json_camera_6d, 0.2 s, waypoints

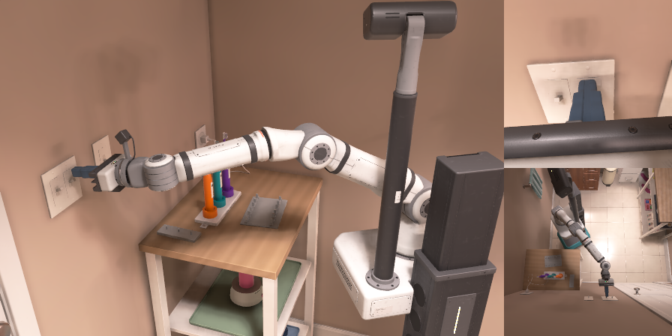R -416 9 1161, -95 -1 31, 29 -42 86, 0. Base. Camera 884, -2 -90 -44
{"arm": {"position": [-0.416, 0.009, 1.161], "rotation": [-0.127, -0.906, -0.404, 0.287, -0.423, 0.860], "gripper": 0.000}, "base": [0.000, 0.000, 0.000]}

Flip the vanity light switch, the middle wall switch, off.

{"arm": {"position": [-0.427, 0.015, 1.169], "rotation": [-0.120, -0.906, -0.405, 0.288, -0.422, 0.860], "gripper": 0.001}, "base": [0.000, 0.000, 0.000]}
